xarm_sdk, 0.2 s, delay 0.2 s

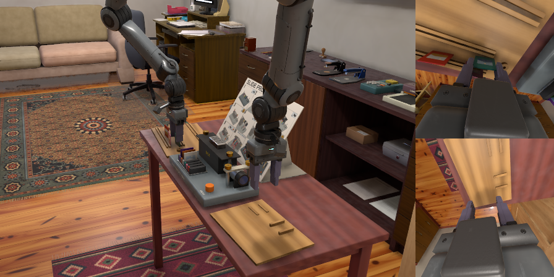R 129 -421 172, 0 0 -100, 99 -17 0, 50. L 219 240 53, 1 0 -100, -11 -99 0, 49. Base. Camera -540 -1175 718, 50 77 -39, 84 -54 1
right.set_servo_cartesian([129.3, -420.5, 172.0, 179.9, 0.3, 80.1])
right.set_gripper_position(457)
left.set_servo_cartesian([219.4, 239.7, 52.6, -179.9, -0.3, -6.1])
left.set_gripper_position(447)
base.move(0.0, 0.0, 0.0)

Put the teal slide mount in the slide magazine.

right.set_servo_cartesian([129.1, -420.8, 172.2, 179.8, 0.3, 80.0])
left.set_servo_cartesian([219.2, 239.0, 68.1, -179.9, -0.3, -5.9])
left.set_gripper_position(422)
base.move(0.0, -0.1, 0.0)
